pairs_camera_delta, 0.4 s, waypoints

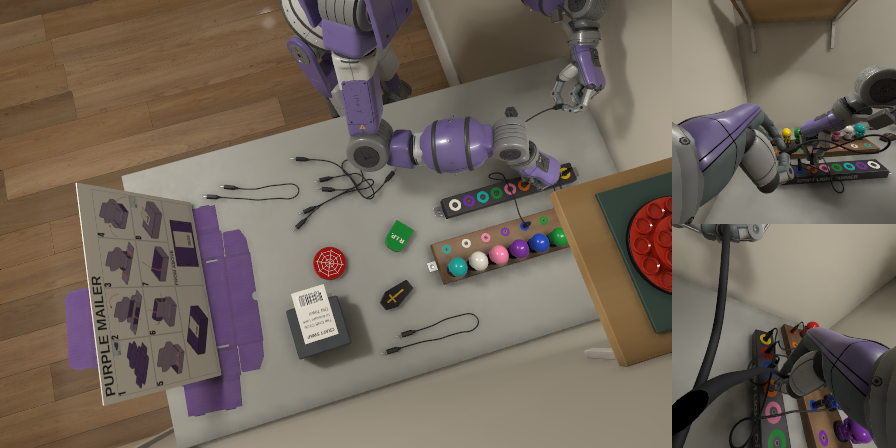R 463 -108 1173, 4 28 96, 97 22 -10, 0, tips 15 38 125, 16 57 126, 7 45 63, -10 43 56. L 504 -257 1106, -35 71 61, -48 -70 53, 0, tips 18 -35 107, 19 -55 108, 6 -46 62, -10 -43 56. Base. Camera 1181, 1 -23 -97

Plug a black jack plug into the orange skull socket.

R: position x=-1 y=+4 z=+11 rotation rx=+0.1 ry=+0.0 rz=+0.0 thumb thumb_x=+2 thumb_y=+19 thumb_z=-7 index index_x=+3 index_y=-19 index_z=-7 middle middle_x=+0 middle_y=+0 middle_z=+0 ring ring_x=+0 ring_y=-1 ring_z=+1 | L: position x=+0 y=+0 z=+0 grip=-1 thumb thumb_x=+1 thumb_y=-10 thumb_z=-5 index index_x=+2 index_y=+10 index_z=-7 middle middle_x=+0 middle_y=+0 middle_z=+0 ring ring_x=+0 ring_y=+0 ring_z=+1 | base forward=+0 left=+0 turn_left=+0.0
